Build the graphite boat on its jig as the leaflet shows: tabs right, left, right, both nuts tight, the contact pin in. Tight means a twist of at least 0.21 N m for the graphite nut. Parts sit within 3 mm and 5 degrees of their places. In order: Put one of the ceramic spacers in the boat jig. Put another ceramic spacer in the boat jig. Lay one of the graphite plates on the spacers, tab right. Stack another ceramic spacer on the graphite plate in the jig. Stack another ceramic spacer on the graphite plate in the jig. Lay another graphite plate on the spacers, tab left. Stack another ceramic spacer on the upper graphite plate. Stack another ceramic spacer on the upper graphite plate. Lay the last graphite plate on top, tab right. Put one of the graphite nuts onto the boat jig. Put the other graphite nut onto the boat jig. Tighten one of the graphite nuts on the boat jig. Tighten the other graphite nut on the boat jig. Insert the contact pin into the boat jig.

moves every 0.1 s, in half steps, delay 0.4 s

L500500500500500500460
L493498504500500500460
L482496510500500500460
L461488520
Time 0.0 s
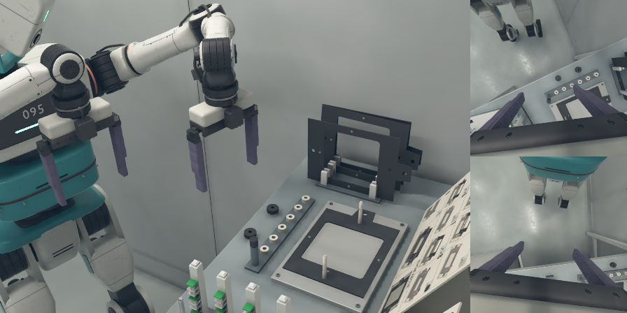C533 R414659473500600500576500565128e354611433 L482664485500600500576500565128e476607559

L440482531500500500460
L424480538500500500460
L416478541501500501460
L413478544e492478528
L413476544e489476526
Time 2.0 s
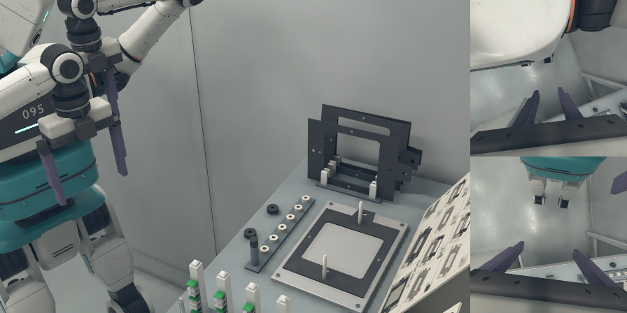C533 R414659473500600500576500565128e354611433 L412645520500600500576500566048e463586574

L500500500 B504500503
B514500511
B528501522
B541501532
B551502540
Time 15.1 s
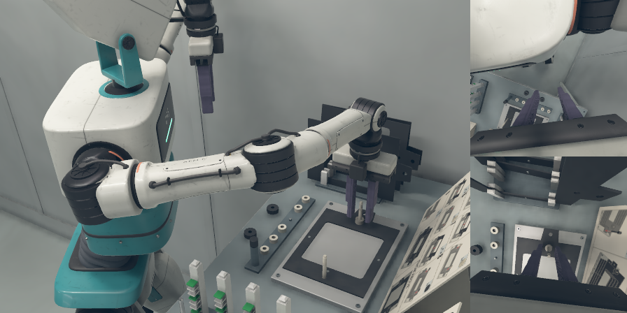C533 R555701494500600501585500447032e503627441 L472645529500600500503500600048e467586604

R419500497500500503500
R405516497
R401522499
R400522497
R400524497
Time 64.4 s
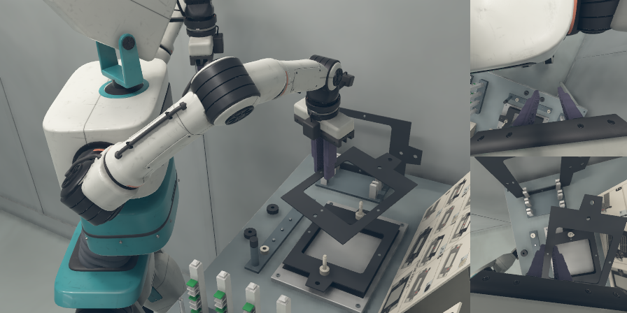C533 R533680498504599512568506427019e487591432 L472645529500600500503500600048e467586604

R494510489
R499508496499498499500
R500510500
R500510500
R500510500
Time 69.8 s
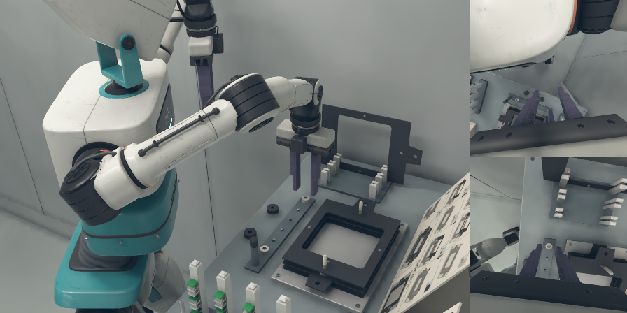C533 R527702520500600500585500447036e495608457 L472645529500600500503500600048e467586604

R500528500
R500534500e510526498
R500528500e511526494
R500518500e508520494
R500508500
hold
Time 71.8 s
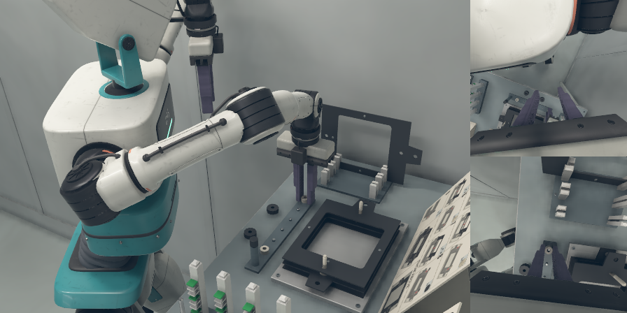C533 R527710520500600500585500447019e498614457 L472645529500600500503500600048e467587604

R529420470
R546428453
R560448438
R567470431
R570488428
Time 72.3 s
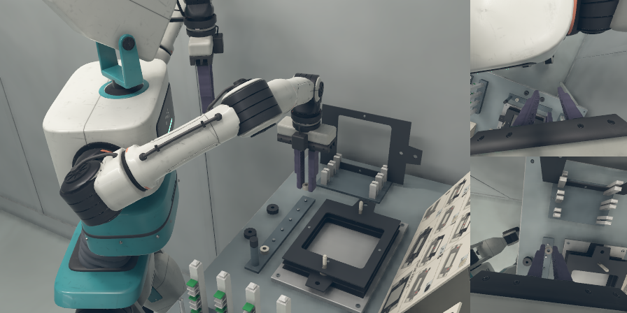C533 R529695518501600500585499447019e496607452 L472645529500600500503500600048e467587604

R567498434
R559502443
R542502457
R522502477
R510504490
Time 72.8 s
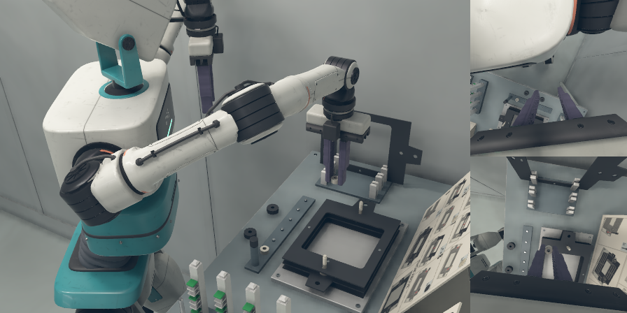C533 R548685499500600500585500447019e497609444 L472645529500600500503500600048e467587604

R503506497
R501506501
R500506500
R500504500
R500504500
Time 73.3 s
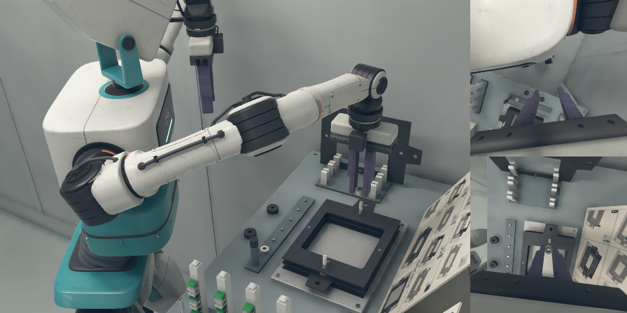C533 R554686492500600500585500447019e498611442 L472645529500600500503500600048e467587604

hold
hold
hold
R501502501
R501506504499500499500
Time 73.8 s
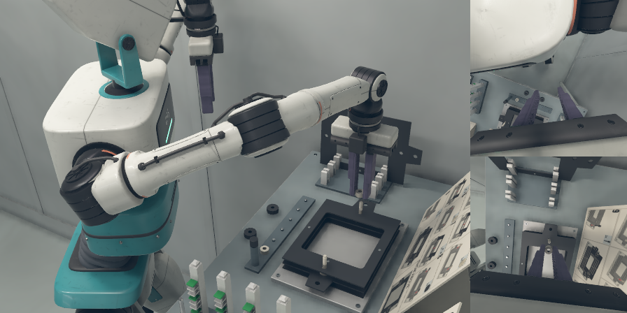C533 R554687493500600500585500447019e499612442 L472645529500600500503500600048e467587604

R504510507497500494500e497492511
R506514508494500492500
R506516508494500492500
R504516507497500494500
R503514503499500496500
R500514500
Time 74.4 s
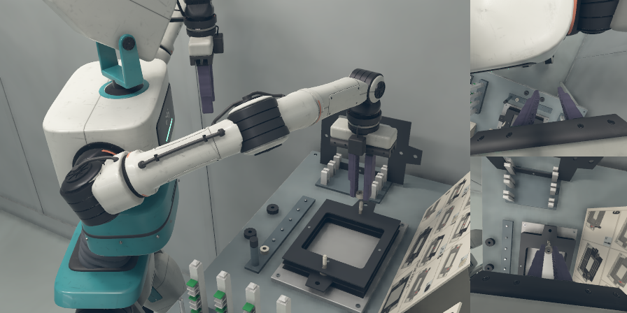C533 R555690494504600497585495447019e498611445 L472645529500600500503500600048e467586604

R499516501
R499518501
R500522500
R499528501501500501500
R499530501503500503500
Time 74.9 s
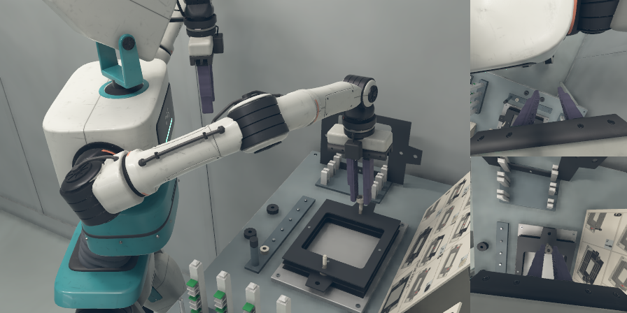C533 R555694495507600496584492447019e499612445 L472645529500600500503500600048e467586604

R499526501503500506500
R500516500506500508500
R500504500507500510500
R500500500504500507500
hold
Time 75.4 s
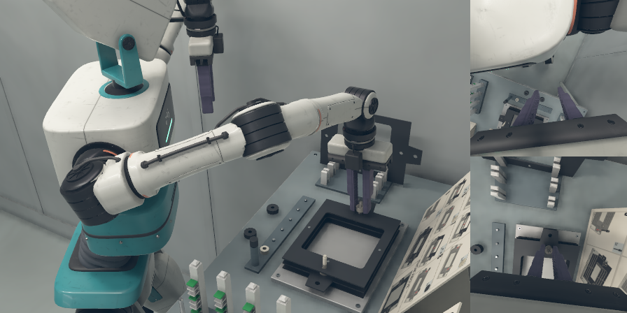C533 R555701495504600497585495447019e500616445 L472645529500600500503500600048e467586604

hold
hold
R500500500500500500513
hold
hold
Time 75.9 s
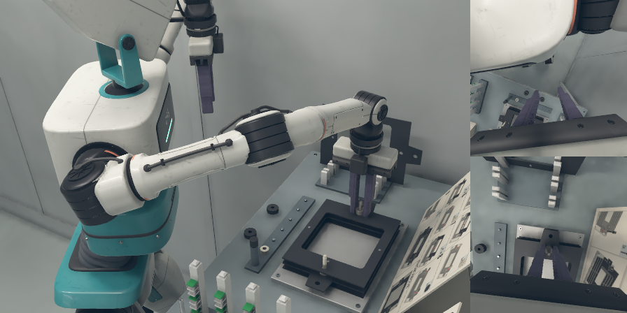C533 R555701495500600500585500447019e501619445 L472645529500600500503500600048e467586604

hold
R501494499
R501480499
R499460499499500499506
R491440497
R476442493500500500500
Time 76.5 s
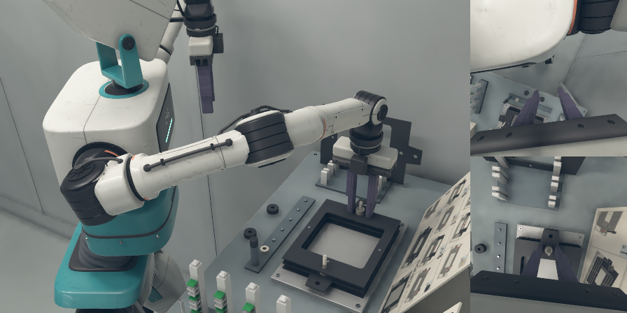C533 R555701495500600500585500447032e501619445 L472645529500600500503500600048e467586604

R452464484
R433488477
R419504471
R410514469e474460438
R408516469
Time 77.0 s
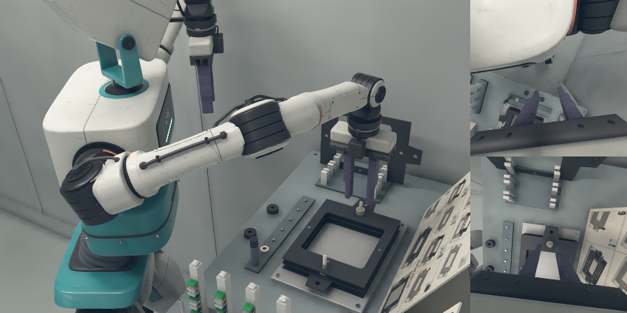C533 R550689493501600500585500447038e498610440 L472645529500600500503500600048e467586604

R408516469
R408518469
R408518469
R409516470e471478464
R416520472e476482471
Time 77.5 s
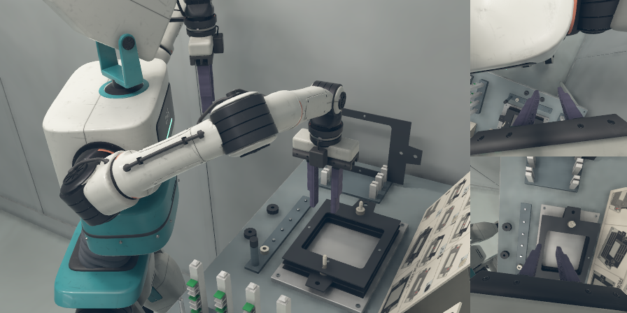C533 R526692485501600500585499447038e491599423 L472645529500600500503500600048e467586604

R428530477e486492478
R449534484e496500490
R473530490e503504500
R490520496
hold
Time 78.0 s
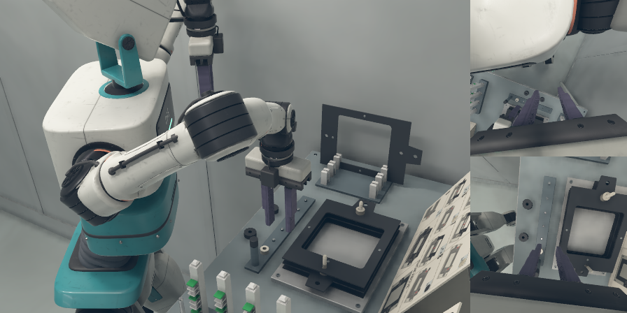C533 R504697477501600500585499447038e484595413 L472645529500600500503500600048e467586604

R500502500
hold
hold
R500508500
R500516500
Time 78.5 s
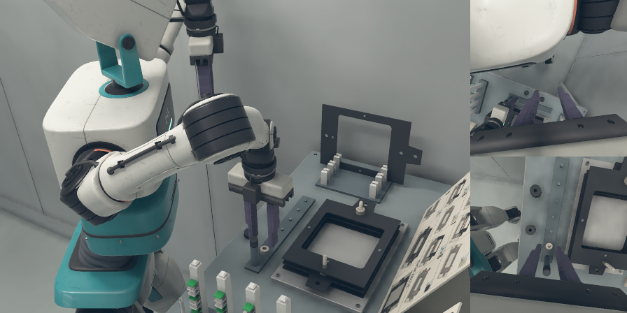C533 R499702475500600500585500447038e484595413 L472645529500600500503500600048e467586604

R500526500
R500534500
R501528501
R500518500
R500508500
hold
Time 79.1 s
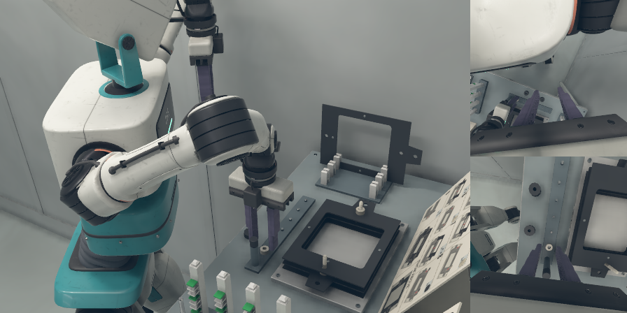C533 R499708475500600500585500447038e487598415 L472645529500600500503500600048e467586604

R500500500
R500500500500500500472
hold
hold
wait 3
R500498500
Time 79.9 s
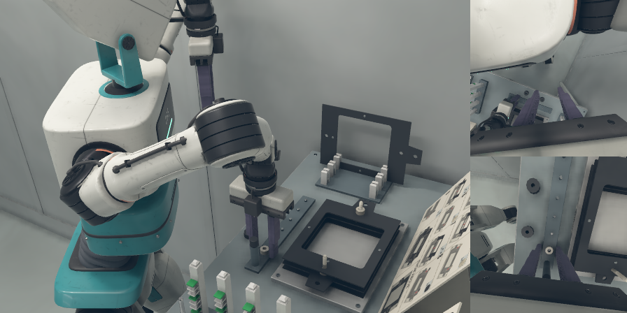C533 R499710476500600500585500447038e488599416 L472645529500600500503500600048e467586604

R500488500
R500474500
R501452499
R507432493
R522422480e464476465
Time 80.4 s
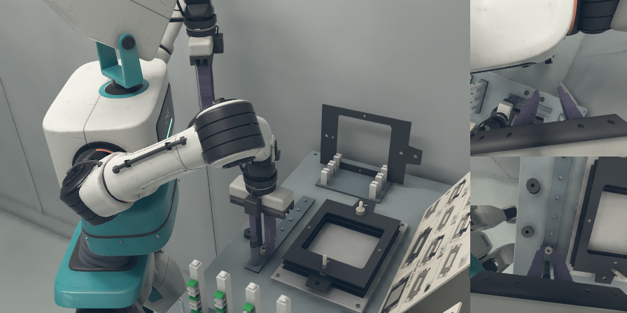C533 R499710476500600500585500447019e488598415 L472645529500600500503500600048e467586604

R539422465e464484460
R556438451e472500457
R568458438e481510459
R574480432e491518466
R573494434e498522476
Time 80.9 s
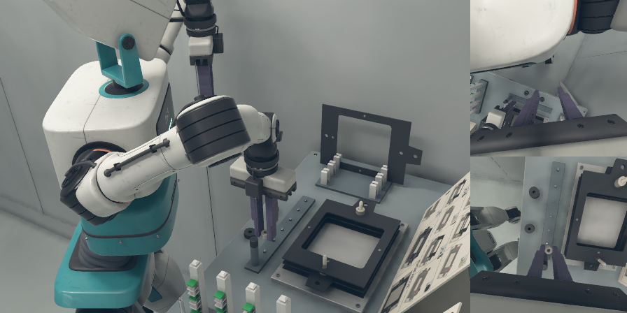C533 R504691471500600500585500447019e479593407 L472645529500600500503500600048e467586604

R564500442e503520483
R553502454e503516489
R535504470e503508494
R517504486e503506497
R507504496e503506497
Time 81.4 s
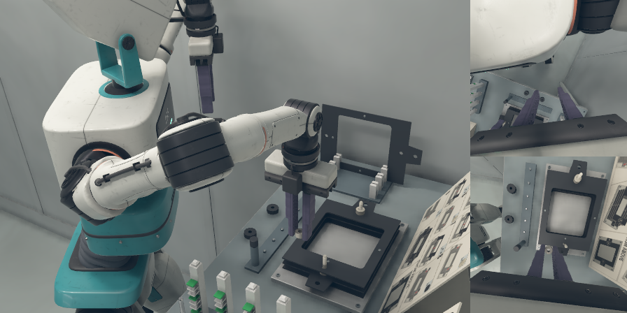C533 R521685456499600500585501447019e477598398 L472645529500600500502500600048e467586604

R500506500e503512494
R500506500e504514493
R500506500e504514493
hold
hold
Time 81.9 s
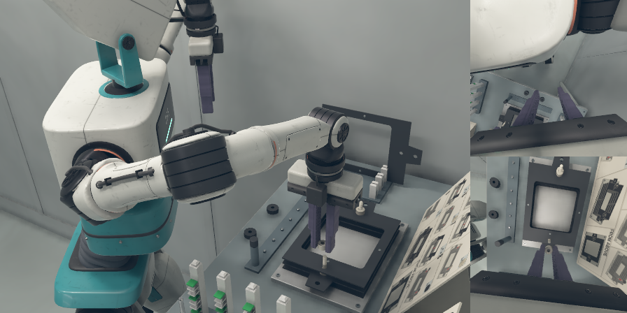C533 R527686450500600500585500447019e478601397 L472645529500600500502500600048e467586604

R500500500
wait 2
R501504501
R501506504499500496500
R504510507496500493500
R506514508496500493500
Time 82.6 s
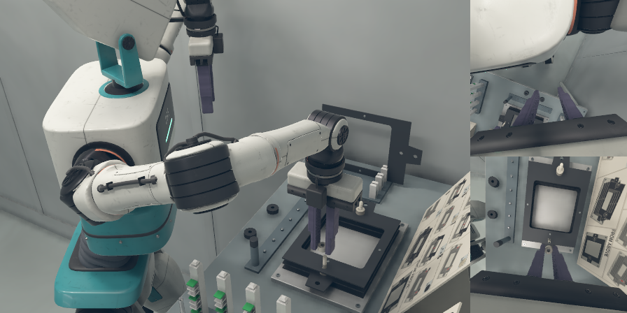C533 R527687450500600500585500447019e479603396 L472645529500600500503500600048e467586604

R506516508496500493500
R504516507497500494500
R503516503
R500516500
R500516500
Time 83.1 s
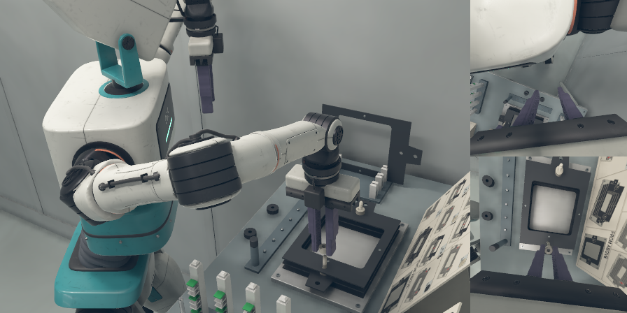C533 R529691452506600496584493447019e480602398 L472645529500600500503500600048e467586604

R499516501
R499522501
R499528501
R499530501501500501500
R499526501504500507500
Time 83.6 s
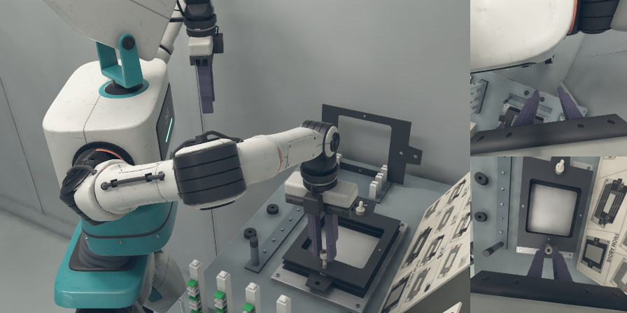C533 R529695452506600496584493447019e481604398 L472645529500600500503500600048e467586604

R499516501507500510500
R500506500507500510500
R500500500
hold
hold
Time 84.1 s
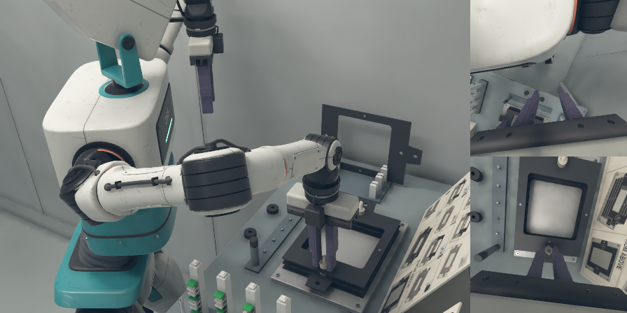C533 R529701452503600499585497447019e483608398 L472645529500600500503500600048e467586604

R500500500500500500513
hold
hold
hold
hold
hold
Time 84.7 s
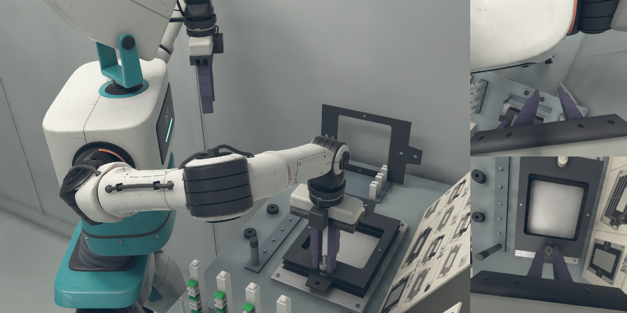C533 R529701452500600500585500447019e484609398 L472645529500600500503500600048e467586604

R500492500
R500480500
R499456499500500500514
R493424499e477464498
R482404496
R467398493
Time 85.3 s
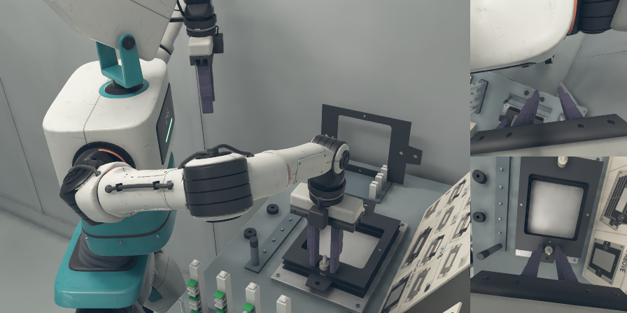C533 R529698452500600500585500447032e483608397 L472645529500600500503500600048e467586604

R463414492
R469440492
R480466495
hold
R497498500
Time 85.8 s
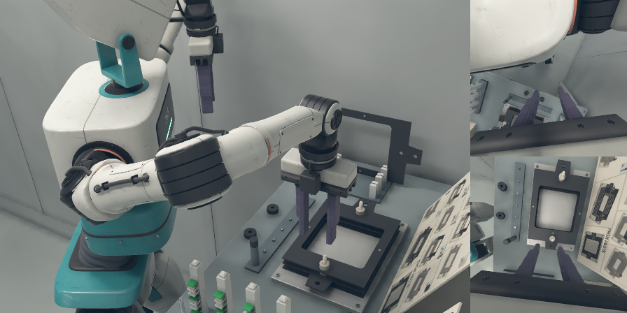C533 R522674451501600501585500447046e474599394 L472645529500600500503500600048e467586604

hold
hold
R501502501
R506504508501496499500e502496507
R513508518506492497500e503496508
R520514531511486494500e509500508
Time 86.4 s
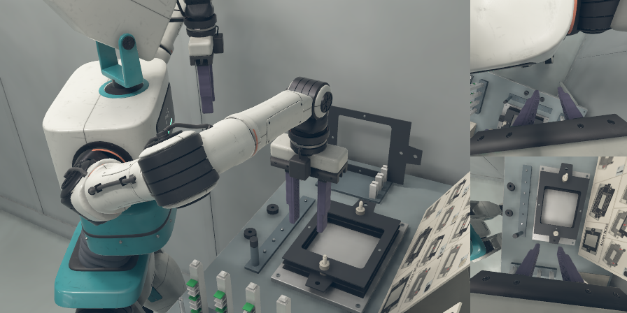C533 R520671450500600500585500447046e472597393 L472645529500600500503500600048e467586604

R528520546514480491500e516504510
R535522559517476488500e520508514
R545524571521470484500e521508518
R549524581525466480500e524512518
R552524593527464476500e526514519
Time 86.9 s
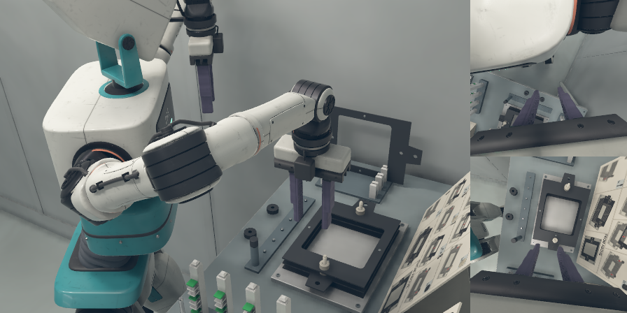C533 R525675459504599509591500458046e474597395 L472645529500600500503500600048e467586604

R557522600528462471500e529516522
R558518604529460467500e530520524
R557512608529458461500e530520526
R555506610529460456500e530524529
R554498608530462451500e530526529
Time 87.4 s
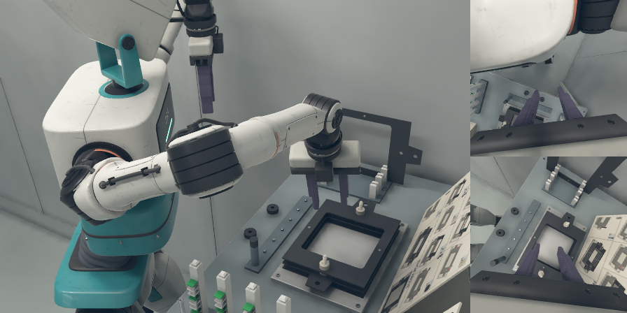C533 R538681481516593532598488486046e482601402 L472645529500600500503500600048e467586604

R552492604528464449500e530528529
R548486597526468444500e530530532
R541482590525472443500e527532532
R535476579522478443500
R531472569520484445500e522530532
